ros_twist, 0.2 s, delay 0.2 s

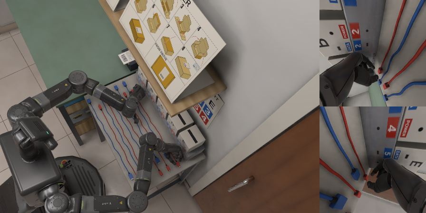R 646 -272 32, 1 -78 -63, 100 1 0, 9, tips 15 29 124, 15 64 125, 7 43 74, -10 40 66, -21 39 60. L 639 202 33, -2 78 -63, -100 -2 1, 10, tips 15 -29 125, 16 -64 126, 6 -44 74, -10 -40 66, -22 -39 60. Base. Camera 269 -489 1544, 27 32 -91, 86 -50 8

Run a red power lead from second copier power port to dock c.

right_twist: {linear: {x: 0.005, y: -0.004, z: -0.040}, angular: {x: -0.39, y: -0.02, z: 0.04}}
right_gripper: {position: 0.009}
right_thumb: {thumb_x: 0.000, thumb_y: 0.000, thumb_z: 0.000}
right_index: {index_x: 0.000, index_y: 0.000, index_z: 0.000}
right_middle: {middle_x: 0.000, middle_y: 0.000, middle_z: 0.000}
right_ring: {ring_x: 0.000, ring_y: 0.000, ring_z: 0.000}
right_little: {little_x: 0.000, little_y: 0.000, little_z: 0.000}
left_twist: {linear: {x: 0.020, y: -0.081, z: -0.056}, angular: {x: 0.39, y: -0.02, z: 0.00}}
left_gripper: {position: 0.010}
left_thumb: {thumb_x: 0.000, thumb_y: 0.000, thumb_z: 0.000}
left_index: {index_x: 0.000, index_y: 0.000, index_z: 0.000}
left_middle: {middle_x: 0.000, middle_y: 0.000, middle_z: 0.000}
left_ring: {ring_x: 0.000, ring_y: 0.000, ring_z: 0.000}
left_little: {little_x: 0.000, little_y: 0.000, little_z: 0.000}
cmd_vel: {linear: {x: 0.000, y: 0.000}, angular: {z: 0.00}}
